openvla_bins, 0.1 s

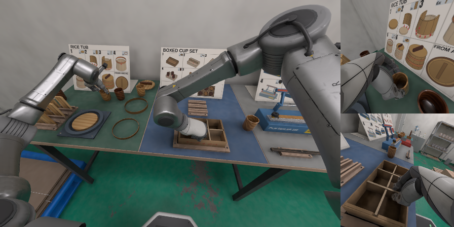R 111 96 555, 8 51 86, 99 9 -14, 0, tips 17 41 134, 27 57 135, 7 58 135, -11 46 60. L -421 -145 764, 17 45 88, 88 33 -34, 48, tips 13 -16 134, 26 -80 136, 7 -80 135, -11 -45 63. Base. Head 6 43. Camera 495, 0 -72 -69

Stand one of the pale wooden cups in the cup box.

128 128 128 128 128 128 1 128 128 128 128 128 128 128 128 128 128 128 128 128 128 128 128 128 128 82 128 128 128 128 128 128 128 128 128 128 127 127 128 128 128 128 128
